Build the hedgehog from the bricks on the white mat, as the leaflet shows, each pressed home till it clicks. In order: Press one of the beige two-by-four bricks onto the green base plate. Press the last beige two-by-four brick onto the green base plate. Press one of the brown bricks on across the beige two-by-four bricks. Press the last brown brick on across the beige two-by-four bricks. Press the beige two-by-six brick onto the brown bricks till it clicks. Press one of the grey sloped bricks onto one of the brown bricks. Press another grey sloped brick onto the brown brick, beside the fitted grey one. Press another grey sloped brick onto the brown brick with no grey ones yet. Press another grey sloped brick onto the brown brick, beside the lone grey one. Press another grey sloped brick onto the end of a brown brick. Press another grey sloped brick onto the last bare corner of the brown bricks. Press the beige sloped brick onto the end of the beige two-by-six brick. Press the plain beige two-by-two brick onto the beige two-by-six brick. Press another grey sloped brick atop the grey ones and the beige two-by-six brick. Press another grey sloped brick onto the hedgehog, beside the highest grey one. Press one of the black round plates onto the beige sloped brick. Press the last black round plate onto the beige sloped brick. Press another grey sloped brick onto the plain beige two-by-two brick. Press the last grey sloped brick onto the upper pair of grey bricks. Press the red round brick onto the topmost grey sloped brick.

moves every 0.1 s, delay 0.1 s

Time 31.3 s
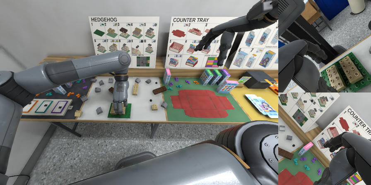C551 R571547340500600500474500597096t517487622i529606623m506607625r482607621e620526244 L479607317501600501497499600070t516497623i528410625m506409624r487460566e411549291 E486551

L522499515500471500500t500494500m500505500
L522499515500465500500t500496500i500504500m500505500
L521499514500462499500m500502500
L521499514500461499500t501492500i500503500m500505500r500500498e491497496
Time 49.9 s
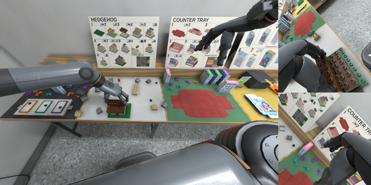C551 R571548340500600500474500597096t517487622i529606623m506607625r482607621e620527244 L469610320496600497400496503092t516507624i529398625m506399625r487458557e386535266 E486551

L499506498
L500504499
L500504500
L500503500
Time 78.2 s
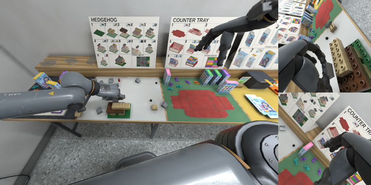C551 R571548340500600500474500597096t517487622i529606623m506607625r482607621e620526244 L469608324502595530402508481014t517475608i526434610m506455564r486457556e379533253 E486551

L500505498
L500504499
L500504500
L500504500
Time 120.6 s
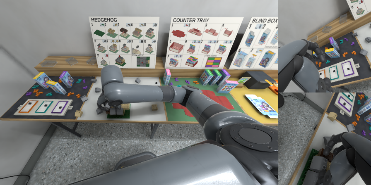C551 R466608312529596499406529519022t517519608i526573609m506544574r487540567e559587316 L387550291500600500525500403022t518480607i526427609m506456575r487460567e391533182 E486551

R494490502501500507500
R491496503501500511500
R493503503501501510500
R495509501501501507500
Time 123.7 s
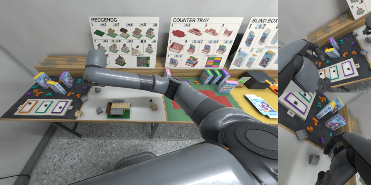C551 R436600351512596524406503534025t518517608i527575609m506544575r487540567e541578320 L387550291500600500525500403022t518480607i526427609m506456575r487460567e391533183 E486551

R465507550514506502500
R465510549514505502500
R469515543513505502500
R475519535511504501500
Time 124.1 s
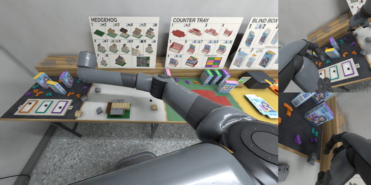C551 R419605375513590543410493542025t518517608i527575609m506544575r487540567e520571316 L387550291500600500525500403022t518480607i526427609m506456575r487460567e391533182 E486551

R484520522507502501500
R492518511
R498511505502500501500
R500504502
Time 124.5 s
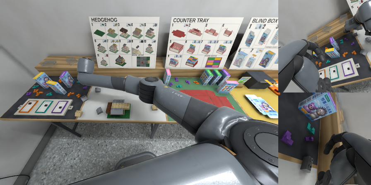C551 R415611381514587547410491543025t518517608i527575609m506544575r487540567e512570311 L387550291500600500525500403022t518480607i526427609m506456575r487460567e391533183 E486551

hold
hold
hold
hold
R500509499500495500500
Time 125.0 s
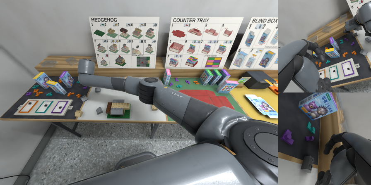C551 R415612382513587548410490543025t518517608i527575609m506544575r487540567e512571311 L387550291500600500525500403022t518480607i526427609m506456575r487460567e391533183 E486551

R500518499500490500500
R500520500500493500500
R500516500
R500511499
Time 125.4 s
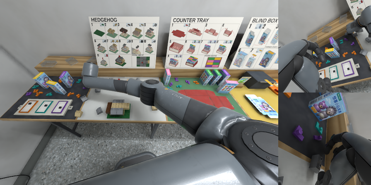C551 R414619381509587549407490535025t518517608i527575609m506544575r487540567e513574310 L387550291500600500525500403022t518480607i526427609m506456575r487460567e391533182 E486551

R500508499
hold
hold
hold
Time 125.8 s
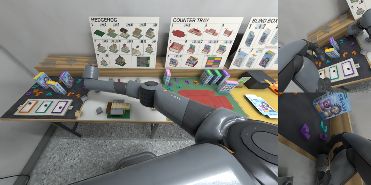C551 R414622381509587549407490535025t518517608i527575609m506544575r487540567e513575310 L387550291500600500525500403022t518480607i526427609m506456575r487460567e391534182 E486551

hold
Rt500503499i500498500
Rt500505499i500495500
hold
Rt500503500i500495500
Rt500502500i500495500
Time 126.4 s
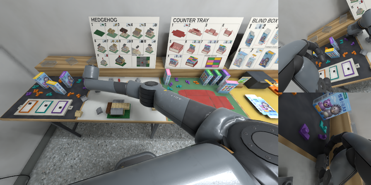C551 R414621381509587549407490535018t518522607i526570609m506544575r487540567e513575310 L387550291500600500525500403022t518480607i526427609m506456575r487460567e391533182 E486551

Ri499495500
Ri500501500
Rt500504499i500496498m500500499r500500499
Rt500511497i499490495m500500497r500500497
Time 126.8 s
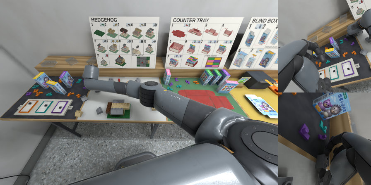C551 R414621381509587549407490535016t518523607i526568609m506544575r487540567e513575310 L387550291500600500525500403022t518480607i526427609m506456575r487460567e391533183 E486551

Rt501515495i499484492
R500499500i499486493m500500497r500500497
R500492500t503516495i499484493m500500497r500500497e503495504
R501484500m500500497r500500497e505492508
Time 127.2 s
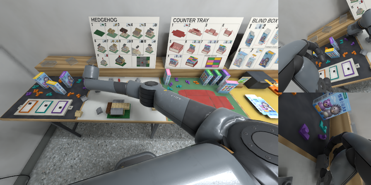C551 R414620381509587549407490535014t517524607i526567608m506544571r487540563e513574311 L387550291500600500525500403022t518480607i526427609m506456575r487460567e391533183 E486551

R502477498m500500497r500500497
R504471495500498500500i499483492m500500497r500500497
R511468485500493500500
R520470475500486500500m500500497r500501497
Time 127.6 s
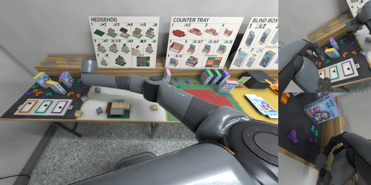C551 R417608378506586550405490530014t517525608i526566609m506544567r487540559e521571316 L387549291501600500525500403022t518480607i526427609m506456575r487460567e391533183 E486551

R528477466500476500500
R533484460499468500500
R534490458499465500500m500501498r500501499e560494512
R533494459499464500500
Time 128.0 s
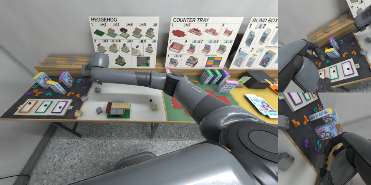C551 R429600362485586549401489488014t517525608i526566609m506544565r487542557e546572323 L387549291501600500525500403022t518480607i526427609m506456575r487460567e390533183 E486551

R532498461499464499500
R531499462499463499500
R530499462499463500500
R529500463499464500500
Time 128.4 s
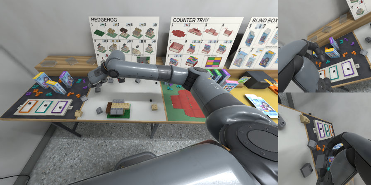C551 R442599344462586534422490438014t517525608i526566609m506545564r487542557e563567324 L387549291501600500525500403022t518480607i526427609m506456575r487460567e391533183 E486551

R528501464499464500500
R527502465499464500500
R524503468499466499500
R520503473499471499500
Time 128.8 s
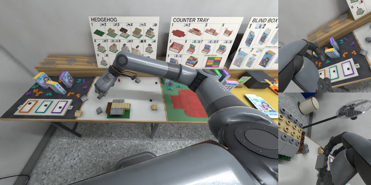C551 R453600329450586511463491407014t517525608i526566609m506545564r487542557e567570322 L387549291500600500525500403022t518480607i526427609m506456575r487460567e391533183 E486551

R515506479499480499500
R511507485499488499500
R506505492499494500500
R502502498499498500500
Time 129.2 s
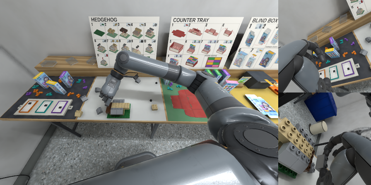C551 R458602321449586500483490402014t517525608i526566610m506545564r487542557e567572322 L387549291500600500525500403022t518480607i526427609m506456575r487460567e391533183 E486551

hold
hold
R499503499499500499500
R499506499498501498500
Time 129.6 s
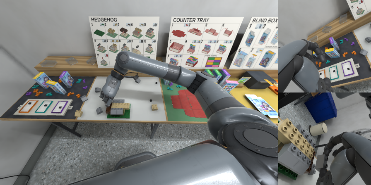C551 R458603321450587499484489402014t517525608i526566610m506545564r487542557e566572322 L387549291500600500525500403022t518480607i526427609m506456575r487460567e391533183 E486551

R500509499
R500511499
R501511500
R503508500
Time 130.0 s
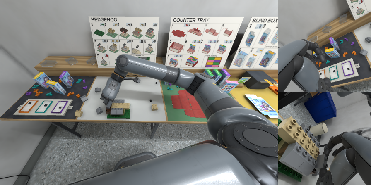C551 R458607321451587498483488402014t517525608i526566610m506545564r487542557e566573321 L387549291500600500525500403022t518480607i526427609m506456575r487460567e391533183 E486551

R502505500
R501504500
R500504500
R500504500
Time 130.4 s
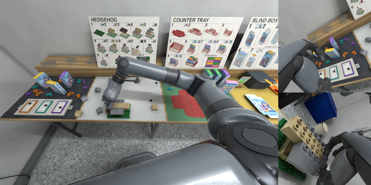C551 R459610321451587498483488402014t517525608i526566609m506545564r487542557e567575321 L387549291500600500525500403022t518480607i526427609m506456575r487460567e391533183 E486551

hold
hold
R500501499499500499500t504516493i499483490r500501500
hold
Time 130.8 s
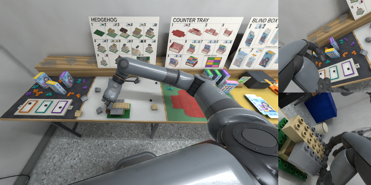C551 R459610321451587498482488402014t517525608i526566609m506545564r486542556e567575321 L387549291500600500525500403022t518480607i526427609m506456575r487460567e391533183 E486551

R501501499500500499500
R501501500
hold
R500501501
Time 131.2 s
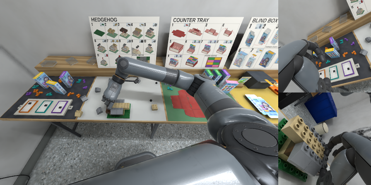C551 R459610321452588498482488402014t517525608i526566609m506545564r486543557e567575321 L387549291500600500525500403022t518480607i526427609m506456575r487460567e391533183 E486551

R499501501
hold
R499501499
Re500497501
